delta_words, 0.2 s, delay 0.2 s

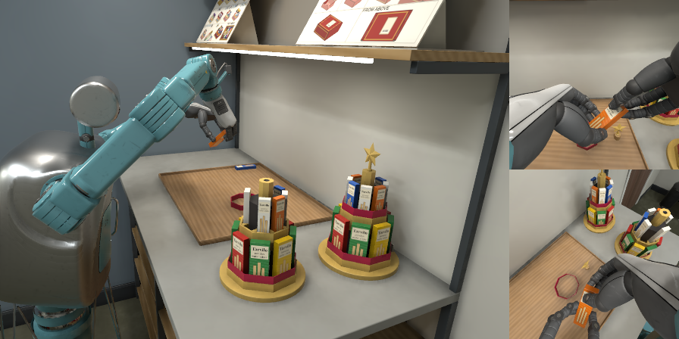R -81 261 1139, -3 72 70, 54 60 -59, 10, tips 15 35 124, 21 60 125, 4 59 125. L -111 288 1174, 44 77 -46, -73 0 -68, 23, tips 15 -27 124, 21 -65 125, 3 -65 125. Base. Camera 568, 1 32 95, 100 -3 0

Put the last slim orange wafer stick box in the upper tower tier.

R up 1 near 1 tipaway 0 close 10t501511496i499494498m500496498 L left 1 up 1 tipaway 0 close 15t501490498i500505499m500504498 B488528416
